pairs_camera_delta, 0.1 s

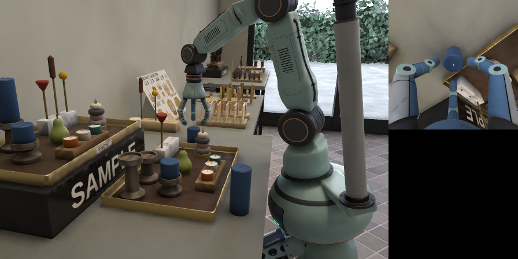R -2 -36 1228, -1 95 30, 4 30 -95, 61, tips 0 -38 146, 33 19 146, -33 19 147. Base. Camera 428, 1 -96 -29

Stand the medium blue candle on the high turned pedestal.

position x=+0 y=+18 z=+5 rotation rx=+0.0 ry=+0.0 rz=+0.0 thumb thumb_x=+0 thumb_y=+0 thumb_z=+0 index index_x=+0 index_y=+0 index_z=+0 middle middle_x=+1 middle_y=-1 middle_z=+0
